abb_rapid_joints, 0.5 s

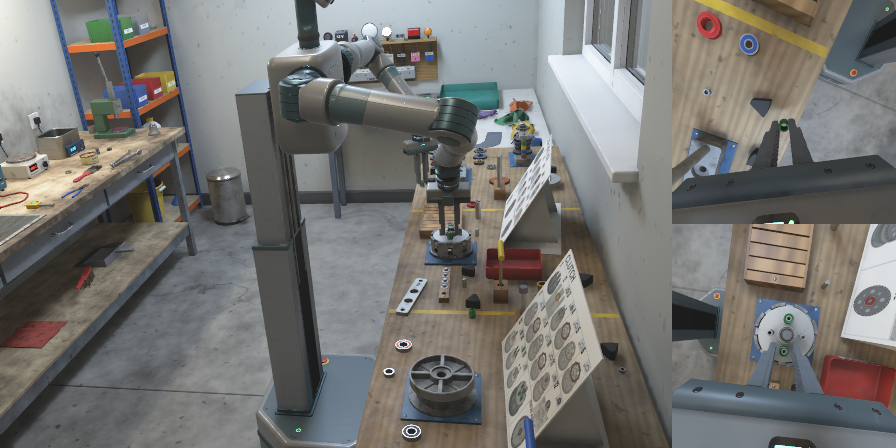R joints 86 21 -126 116 -116 47 15, 448 -29 98, 0 21 -98, 100 0 -1, 30. L joints 70 87 -118 120 60 -50 -16, 317 517 64, 0 0 -100, -87 -50 0, 18. Torso joints 917. Base. Camera 544 -1889 953, -22 89 -40, 98 20 -10
T_ROB_R: MoveAbsJ [86.4,20.8,-126.2,116.2,-115.6,46.8,15.2], vmax, fine, tool0;
T_ROB_R: g_MoveTo 29.5;
T_ROB_L: MoveAbsJ [69.9,87.3,-117.5,119.6,60.2,-50.4,-16.4], vmax, fine, tool0;
T_ROB_L: g_MoveTo 17.5;
Set_torso [916.7];
Set_base [0.0,0.0,0.0];

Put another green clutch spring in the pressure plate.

T_ROB_R: MoveAbsJ [87.7,21.5,-126.0,117.2,-114.4,47.0,14.6], vmax, fine, tool0;
T_ROB_L: MoveAbsJ [76.2,82.2,-117.2,131.1,59.0,-62.0,7.9], vmax, fine, tool0;
T_ROB_L: g_MoveTo 8.3;
Set_torso [917.7];
